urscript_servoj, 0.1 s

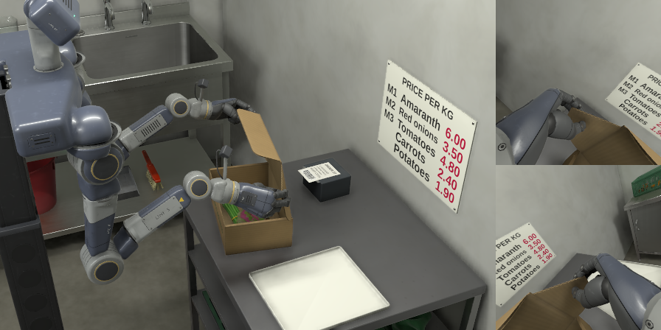R joints -12 -1 8 116 -26 -48 98, 545 -223 235, 84 36 -41, 40 -92 2, 1, tips 14 38 123, 23 51 124, 7 57 125, -10 40 64, -21 39 58. L joints -6 15 11 100 12 -45 59, 621 171 236, 64 -64 -41, -71 -70 -2, 11, tips 15 -40 124, 24 -66 126, 7 -66 126, -10 -40 66, -21 -39 59. Torso joints 659. Base. Camera -73 -1483 1247, 32 77 -55, 92 -38 0
servoj([-0.2089, -0.0100, 0.1462, 2.0272, -0.4472, -0.8429, 1.7162]) # right
rq_move(254) # right
set_thumb([0.014, 0.038, 0.123]) # right
set_index([0.023, 0.051, 0.124]) # right
set_middle([0.007, 0.057, 0.125]) # right
set_ring([-0.010, 0.040, 0.064]) # right
set_little([-0.021, 0.039, 0.058]) # right
servoj([-0.1116, 0.2602, 0.1997, 1.7477, 0.2147, -0.7811, 1.0310]) # left
rq_move(225) # left
set_thumb([0.015, -0.040, 0.124]) # left
set_index([0.024, -0.066, 0.126]) # left
set_middle([0.007, -0.066, 0.126]) # left
set_ring([-0.010, -0.040, 0.066]) # left
set_little([-0.021, -0.039, 0.059]) # left
set_torso([0.659])
set_base([0.000, 0.000, 0.0000])

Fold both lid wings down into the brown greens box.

servoj([-0.2910, 0.0078, 0.0620, 2.0112, -0.7511, -0.9999, 2.0056]) # right
rq_move(255) # right
set_thumb([0.018, 0.061, 0.113]) # right
set_index([0.021, 0.042, 0.120]) # right
set_middle([0.006, 0.042, 0.118]) # right
set_ring([-0.010, 0.040, 0.061]) # right
set_little([-0.020, 0.039, 0.056]) # right
servoj([-0.2491, 0.2090, 0.2111, 1.8054, -0.1386, -0.7675, 1.3772]) # left
rq_move(238) # left
set_thumb([0.015, -0.042, 0.123]) # left
set_index([0.024, -0.064, 0.125]) # left
set_middle([0.006, -0.063, 0.125]) # left
set_ring([-0.010, -0.040, 0.067]) # left
set_base([0.000, 0.000, -0.0001])
